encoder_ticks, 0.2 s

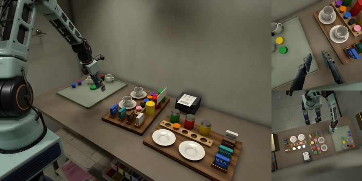R joints -36 36 -14 106 -5 23 39, 549 190 914, 30 -5 -95, -16 -99 0, 43. Torso joints 386. Base. Camera -110 -559 1424, 71 52 -49, 58 -81 -1
1634,2461,1887,3259,1990,2314,2496,43,386,0,0,2048

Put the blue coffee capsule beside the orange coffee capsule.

1607,2487,1911,3205,1982,2328,2483,43,386,0,0,2048
